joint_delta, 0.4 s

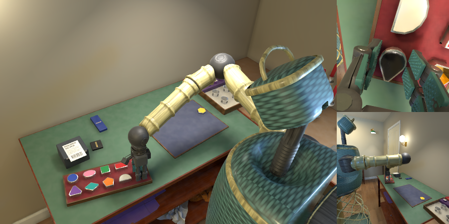R joints 98 23 66 114 88 68 22, 590 55 48, -1 0 -100, 93 -36 -1, 44. Torso joints 644. Camera -117 576 1156, 55 -53 -65, -67 -74 4

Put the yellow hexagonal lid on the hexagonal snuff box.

R521530504514519507472500
